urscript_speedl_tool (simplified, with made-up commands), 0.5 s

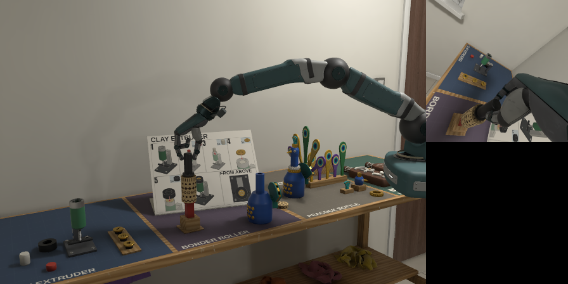R -86 283 1233, 0 100 0, -100 0 -6, 14, tips 14 27 125, 15 66 125, 7 45 69. Base. Camera 1328, 0 19 98, 100 2 0

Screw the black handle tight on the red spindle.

speedl(in_tool([0.000, 0.000, 0.000, 0.00, 0.00, 0.00]), a=5)
rq_move(236)
set_thumb([-0.035, 0.014, 0.000])
set_index([0.036, -0.012, 0.001])
set_middle([0.000, 0.000, 0.000])
set_base([0.000, 0.000, 0.000])
